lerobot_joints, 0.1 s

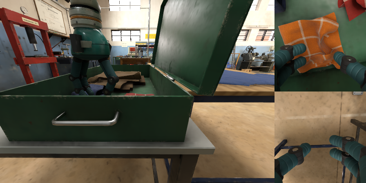R joints 93 140 -98 136 95 -56 -76, 242 -480 39, 1 0 -100, 0 100 0, 29, tips 0 -23 145, 12 22 147, -12 23 146. L joints 121 61 -88 120 -84 78 -24, 428 107 76, 0 2 -100, -31 -95 -1, 43, tips 0 30 146, 12 -30 147, -12 -30 146. Torso joints 368. Base. Head 0 20. Camera 186 0 171, 94 0 -34, 0 -100 0
{"right_j1.pos": 93.3, "right_j2.pos": 140.1, "right_j3.pos": -98.3, "right_j4.pos": 136.1, "right_j5.pos": 94.5, "right_j6.pos": -55.9, "right_j7.pos": -75.6, "right_grip.pos": 23, "right_thumb_x.pos": 0.0, "right_thumb_y.pos": -23.5, "right_thumb_z.pos": 145.3, "right_index_x.pos": 11.5, "right_index_y.pos": 22.3, "right_index_z.pos": 146.8, "right_middle_x.pos": -11.5, "right_middle_y.pos": 22.5, "right_middle_z.pos": 146.4, "left_j1.pos": 120.7, "left_j2.pos": 61.3, "left_j3.pos": -88.1, "left_j4.pos": 119.9, "left_j5.pos": -83.7, "left_j6.pos": 78.2, "left_j7.pos": -24.4, "left_grip.pos": 34, "left_thumb_x.pos": 0.0, "left_thumb_y.pos": 29.9, "left_thumb_z.pos": 145.5, "left_index_x.pos": 11.5, "left_index_y.pos": -29.8, "left_index_z.pos": 146.5, "left_middle_x.pos": -11.5, "left_middle_y.pos": -30.0, "left_middle_z.pos": 146.4, "t1.pos": 368.3, "forward.pos": 0.0, "left.pos": 0.0, "turn_left.pos": 0.0, "pan.pos": -0.1, "tilt.pos": 20.0}

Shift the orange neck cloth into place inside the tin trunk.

{"right_j1.pos": 93.2, "right_j2.pos": 139.9, "right_j3.pos": -98.5, "right_j4.pos": 136.1, "right_j5.pos": 94.3, "right_j6.pos": -55.7, "right_j7.pos": -75.4, "right_grip.pos": 23, "right_thumb_x.pos": 0.0, "right_thumb_y.pos": -22.9, "right_thumb_z.pos": 145.6, "right_index_x.pos": 11.5, "right_index_y.pos": 22.5, "right_index_z.pos": 146.9, "right_middle_x.pos": -11.5, "right_middle_y.pos": 22.2, "right_middle_z.pos": 146.5, "left_j1.pos": 120.2, "left_j2.pos": 61.6, "left_j3.pos": -90.4, "left_j4.pos": 120.6, "left_j5.pos": -85.4, "left_j6.pos": 76.2, "left_j7.pos": -15.5, "left_grip.pos": 32, "left_thumb_x.pos": 0.0, "left_thumb_y.pos": 28.0, "left_thumb_z.pos": 145.1, "left_index_x.pos": 11.5, "left_index_y.pos": -28.9, "left_index_z.pos": 146.4, "left_middle_x.pos": -11.5, "left_middle_y.pos": -29.1, "left_middle_z.pos": 146.3, "t1.pos": 369.5, "forward.pos": -0.1, "left.pos": 0.1, "turn_left.pos": 0.0, "pan.pos": -0.2, "tilt.pos": 20.1}
